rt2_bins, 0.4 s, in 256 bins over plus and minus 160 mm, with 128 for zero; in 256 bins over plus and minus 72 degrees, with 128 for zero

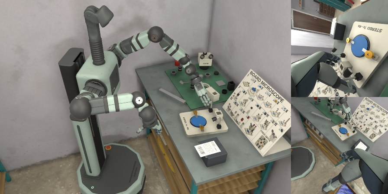R 379 -307 253, -48 5 -88, 71 60 -35, 81, tips 13 -10 103, 18 89 104, 3 90 105, -11 90 102. L 634 116 124, 40 17 -90, -37 93 1, 81, tips 13 7 104, 17 -87 105, 3 -89 105, -11 -87 102. Base. Camera 589 -1182 1209, -18 75 -64, 98 21 -4

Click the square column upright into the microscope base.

0 128 128 128 128 128 128 0 128 128 128 128 128 128 128 128 128 128 128 128 75 162 129 127 130 100 93 128 117 128 128 139 128 128 139 128 128 139 128 128 128 128
